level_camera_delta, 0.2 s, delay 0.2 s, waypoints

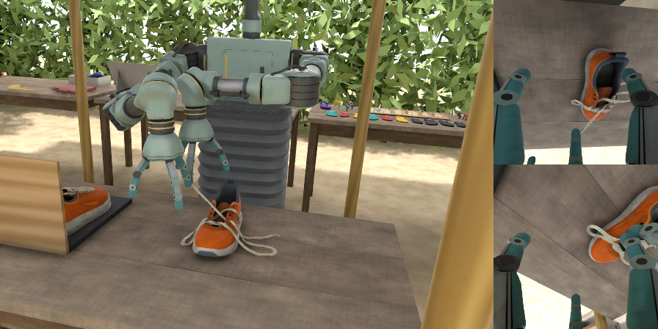R -176 381 899, 6 100 -2, 100 -6 0, 142, tips 0 -82 146, 70 40 147, -71 41 146. L -119 381 1064, 6 100 -2, 94 -4 35, 142, tips 0 82 147, 71 -41 146, -70 -40 147. Base. Camera 535, 1 32 95, 100 -5 0

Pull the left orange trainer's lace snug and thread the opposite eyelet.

R440480520501502503500t500499500i520507489m500499500 L440480510500503504500i500500500m483488489 B500500500
